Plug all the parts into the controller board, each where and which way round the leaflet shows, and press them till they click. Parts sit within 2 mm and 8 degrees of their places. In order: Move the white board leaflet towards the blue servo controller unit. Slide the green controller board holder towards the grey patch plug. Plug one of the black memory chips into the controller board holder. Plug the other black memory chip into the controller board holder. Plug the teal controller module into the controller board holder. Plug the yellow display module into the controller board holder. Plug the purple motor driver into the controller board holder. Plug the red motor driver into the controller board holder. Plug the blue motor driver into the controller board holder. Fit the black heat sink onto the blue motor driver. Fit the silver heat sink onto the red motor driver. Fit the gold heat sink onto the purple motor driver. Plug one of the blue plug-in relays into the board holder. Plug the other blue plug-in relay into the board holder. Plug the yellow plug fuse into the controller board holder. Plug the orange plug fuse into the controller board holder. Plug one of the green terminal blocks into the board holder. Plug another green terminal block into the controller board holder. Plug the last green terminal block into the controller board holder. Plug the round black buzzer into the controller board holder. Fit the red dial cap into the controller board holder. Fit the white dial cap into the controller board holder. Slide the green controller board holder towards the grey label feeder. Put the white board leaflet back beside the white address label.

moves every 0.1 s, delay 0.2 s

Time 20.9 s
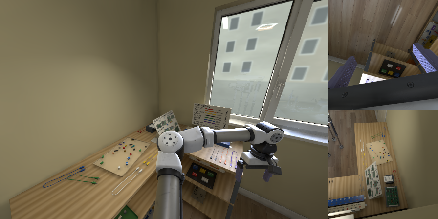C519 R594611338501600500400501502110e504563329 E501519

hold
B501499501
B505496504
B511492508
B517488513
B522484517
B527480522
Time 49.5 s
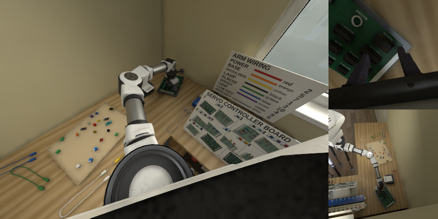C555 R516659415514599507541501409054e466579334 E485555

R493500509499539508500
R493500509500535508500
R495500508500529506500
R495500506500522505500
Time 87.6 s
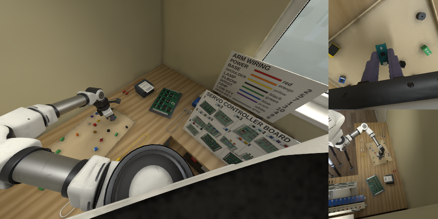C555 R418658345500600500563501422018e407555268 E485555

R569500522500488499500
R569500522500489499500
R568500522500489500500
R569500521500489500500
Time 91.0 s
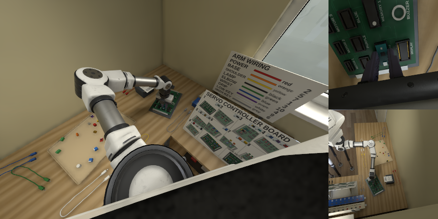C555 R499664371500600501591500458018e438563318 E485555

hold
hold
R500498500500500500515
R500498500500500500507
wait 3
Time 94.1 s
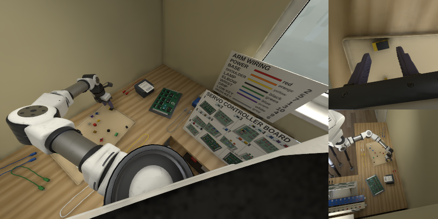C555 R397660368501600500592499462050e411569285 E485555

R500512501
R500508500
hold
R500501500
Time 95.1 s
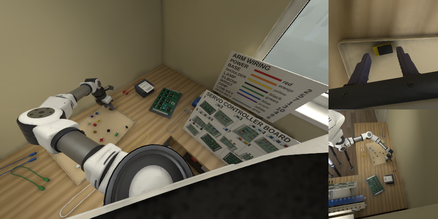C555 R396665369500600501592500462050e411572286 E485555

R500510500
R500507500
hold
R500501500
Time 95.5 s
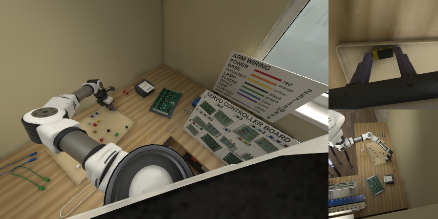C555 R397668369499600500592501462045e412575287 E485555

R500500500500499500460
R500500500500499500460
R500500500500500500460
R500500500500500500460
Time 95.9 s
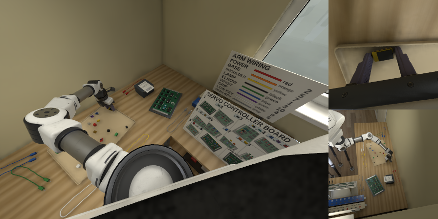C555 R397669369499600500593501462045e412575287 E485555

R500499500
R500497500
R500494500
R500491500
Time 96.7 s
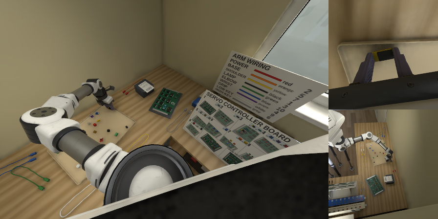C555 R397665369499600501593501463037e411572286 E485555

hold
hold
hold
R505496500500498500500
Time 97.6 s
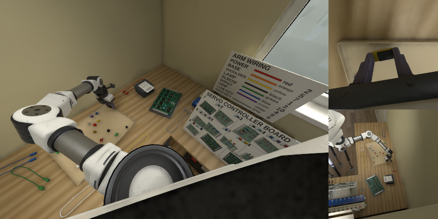C555 R403660369499600501596501471037e411566285 E485555

R566498498500474499500
R569499497500473499500
R569499497500473499500e515480519
R570500497500472499500e518483524
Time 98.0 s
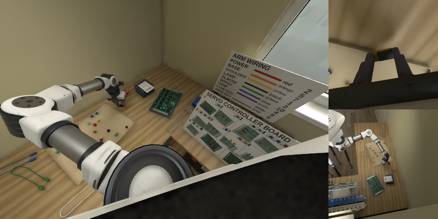C555 R424658368499600501600501499037e413560287 E485555

R569500497500472500500e520487526
R569500498500472500500
R569500498500472499500e519501526
R569500498500472499500e518507526
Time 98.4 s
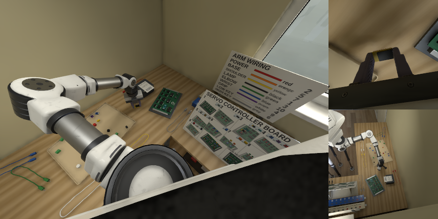C555 R452657367499600501593500536037e420553296 E485555

R569500497500472499500e523506529
R568499498500473500500
R562500498500476500500
R553500499500479500500
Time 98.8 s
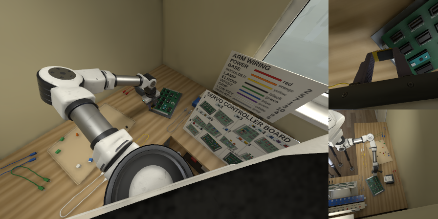C555 R484658366500600500569500573037e432554310 E485555

R540500499500483499500
R529501499500488499500
R517503499500493500500
R508505500
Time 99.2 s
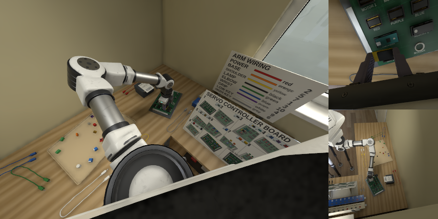C555 R503657365500600500548500587037e440553318 E485555

R502506500
R500505500
hold
hold
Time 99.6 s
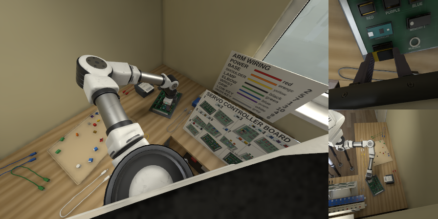C555 R508659365500600500543500590037e444555320 E485555

hold
R499502501500499500500
R499504501
R499506501
R500505500501500500500
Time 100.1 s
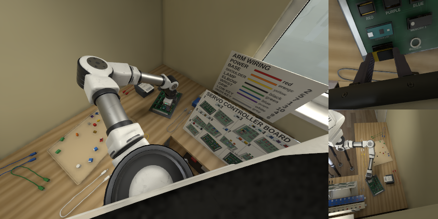C555 R507660365500600500542500591037e444556320 E485555

R500505500
R500504500
R499505500
R499506500
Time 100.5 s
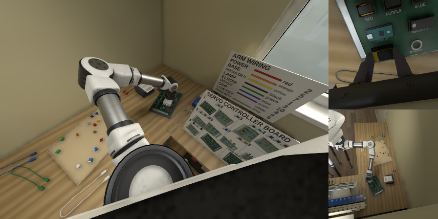C555 R507662365500600501542499591037e444557321 E485555

R499508500
R499509500
hold
hold
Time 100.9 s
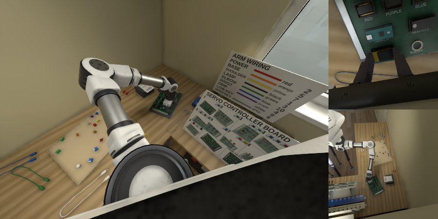C555 R507663366500600501542498591037e444557321 E485555

hold
R499502500
R499499500
R499498500
hold
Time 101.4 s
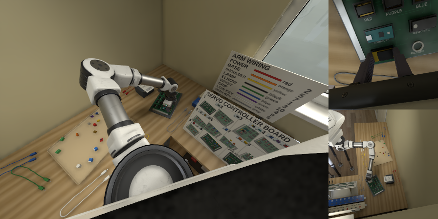C555 R507664366500600501542499591037e444557321 E485555

hold
R499498500500500500514
R499498500500500500507
hold
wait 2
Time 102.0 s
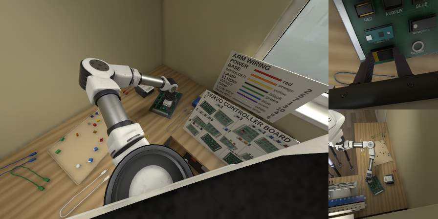C555 R507663365500600501542499591044e444557321 E485555

hold
R500498500
R499494500
R494489499500504500500
R487485499500509500500
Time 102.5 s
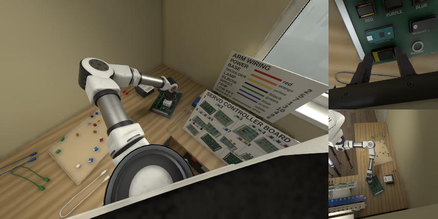C555 R507663365500600501542499591044e443556320 E485555

R476486498500516500480
R466491497500524500500
R456496496499530500500
R448498496499535500500
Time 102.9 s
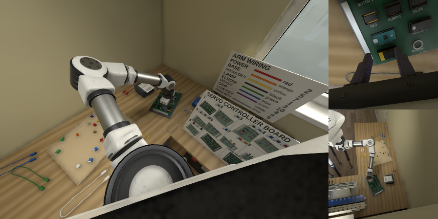C555 R500657365500600501556499583044e437553315 E485555

R443500495500539500500
R442500494500541500500
R442500494500541500500
R442500495500540500500
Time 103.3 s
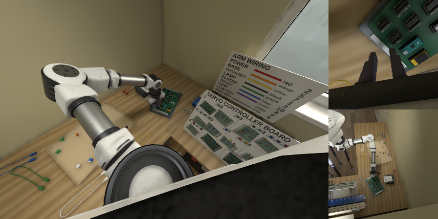C555 R479657363501600501589499545024e425553302 E485555

R441501495500540500500
R442501495500541500500
R442500495500541500500
R442500495500541500500
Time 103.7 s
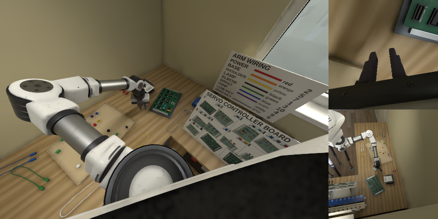C555 R458657361501600500600499497024e417555292 E485555

R441500495500540500500
R442500495501540500500
R442500495501541501500
R442501495500541501500
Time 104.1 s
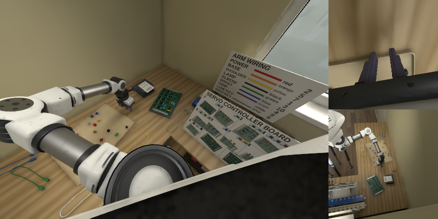C555 R431657359501600500579499438024e410559278 E485555

R441501496500541501500
R441500496500541500500
R441500495500541500500
R442500495500540500500
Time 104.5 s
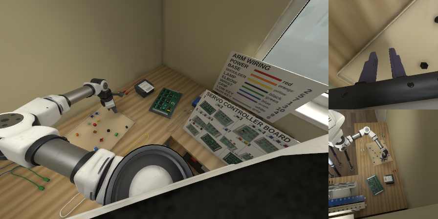C555 R407657357500600500532500405024e407565272 E485555

R443500495501540501500
R445500496501539501500
R451501496500534501500
R460501497500528501500
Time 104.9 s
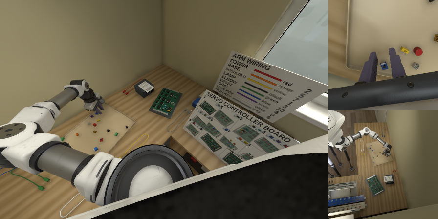C555 R386657355501600501484501401024e406570271 E485555

R471504498500520501500
R482508499500513501500
R492513500500507500500
R497515500
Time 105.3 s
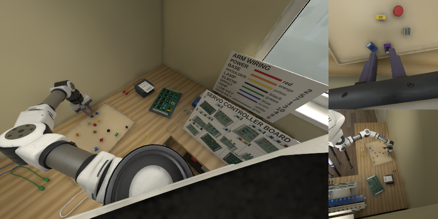C555 R368658353500600501445501417024e407576275 E485555

R499514500
R500512500
R500508501
hold
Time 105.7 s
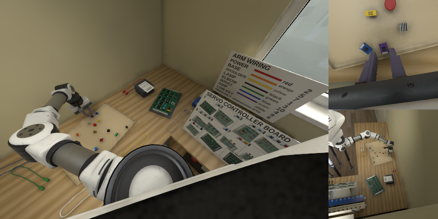C555 R367663353500600501441501419024e407580276 E485555

hold
hold
R500505498
R500510498
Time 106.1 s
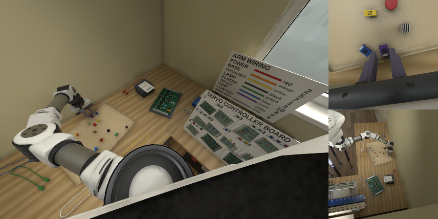C555 R367665354500600501441501419024e408581276 E485555

R500511498
R500507500
R500504500
hold
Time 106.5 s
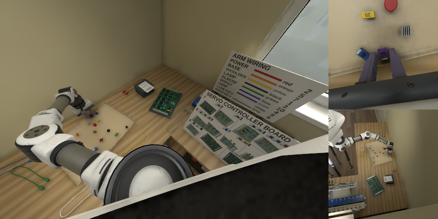C555 R367668353500600501441501419024e408582276 E485555

hold
R500499500500500501476
hold
hold
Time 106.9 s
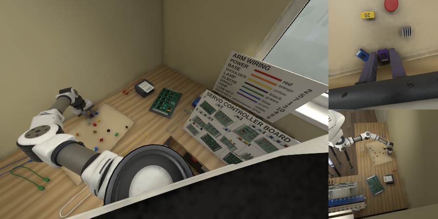C555 R367669353500600501441501419024e408583276 E485555

hold
R500500500
R500498500
R500495500
R500491500
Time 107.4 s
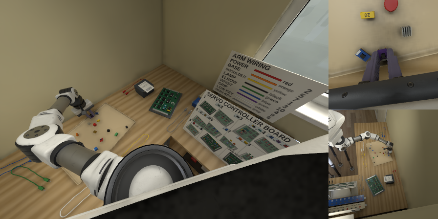C555 R367668353499600501441500419016e408582276 E485555

R500490500
R500491500
R500493500
hold
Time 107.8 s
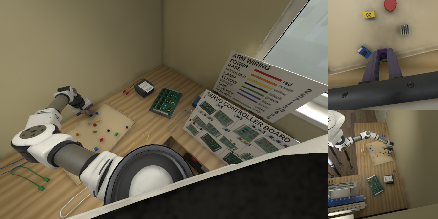C555 R367665353499600501441500419016e407581276 E485555

R500498500
hold
hold
R505496501500497500500
R512491502500495500500
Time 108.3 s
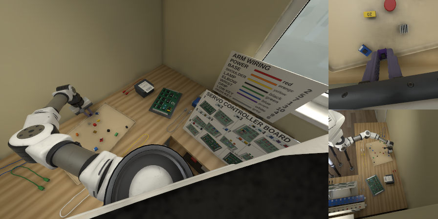C555 R367664353499600501441500419016e407579275 E485555

R524486505500490500500
R535486508500486499500
R549489511500480499500
R560494513500476499500
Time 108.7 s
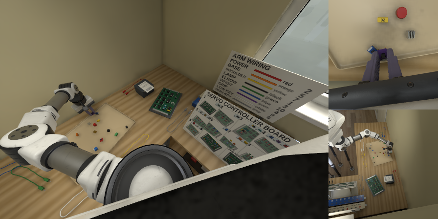C555 R376659355499600501453500412016e406574273 E485555

R567498515500474500500
R569499516500473500500
R570500516500472499500
R569500515500472499500
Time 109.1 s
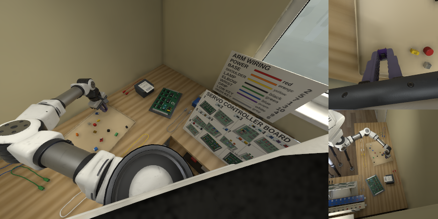C555 R402657361499600501486501401016e407568275 E485555

R569500515500472499500
R569500516500472499500
R569500516500471499500
R569500516500471500500
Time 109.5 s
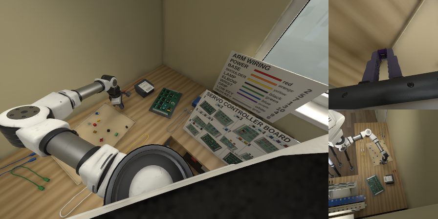C555 R430657367500600501525501403016e411565285 E485555

R569500515500472500500
R569500515500472500500
R568500516500472499500
R568499516500472499500
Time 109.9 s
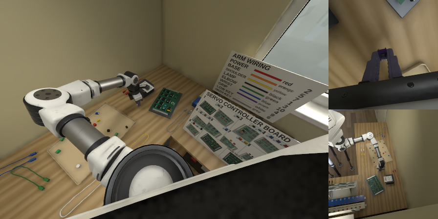C555 R455657372500600500556500417016e417563295 E485555

R562500515501474500500
R555500513501478500500
R542500510500483500500e525500523
R531501507500487500500e519499516
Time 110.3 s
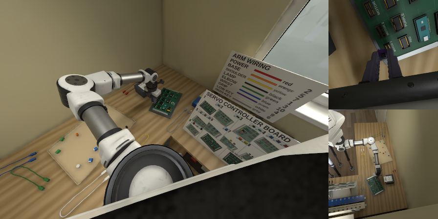C555 R484657379500600501585500447016e432564313 E485555

R517503504500492500500e511500509
R507505502
R501506500
R501505500
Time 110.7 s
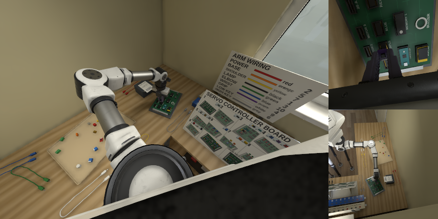C555 R492658381500600500591500458016e438564318 E485555

R501503500
hold
hold
hold
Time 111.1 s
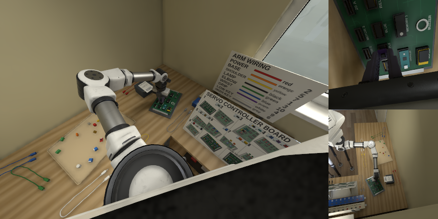C555 R493660381500600500591500458016e438565318 E485555

R500502500
R500504499501499500500
R500505499
R500505500
R500505500
R500505500
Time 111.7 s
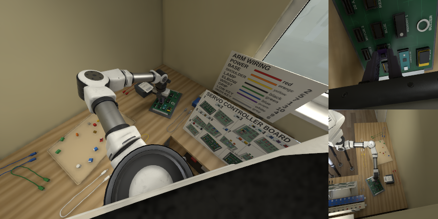C555 R493661381500600501591500458016e438566318 E485555

R500504500
R500504500
R500505500
R500506500
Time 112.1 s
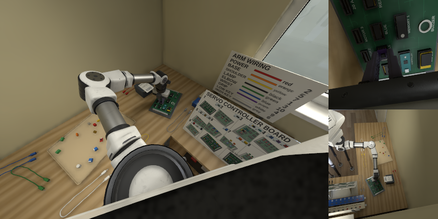C555 R493663381500600501591500458016e438567319 E485555

hold
hold
R500503500
R500499500
hold
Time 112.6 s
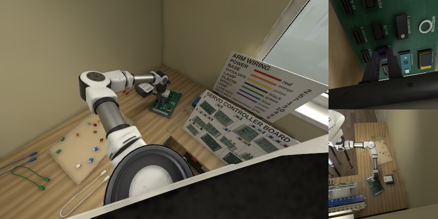C555 R493663381500600501591500458016e438567319 E485555

R500498500
hold
hold
R500498500500500500515
R500498500500500500507
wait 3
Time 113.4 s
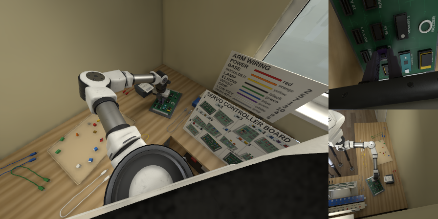C555 R493663381500600501591500458016e438567319 E485555

hold
hold
hold
R500498499
R499494499
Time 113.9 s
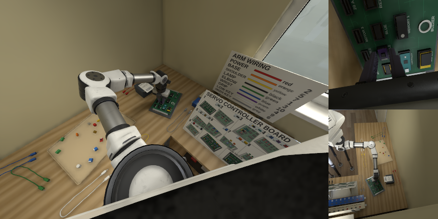C555 R493663381500600501591500458023e438566319 E485555

R494489496500502500500
R486485490500504500500
R475487482500507499513
R465492473500509499500
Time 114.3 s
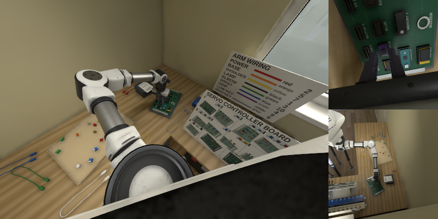C555 R491660380500600501590500457023e437565318 E485555

R455498465499512500500
R447500460499514500500
R443500457500516500500
R442500455500516500500
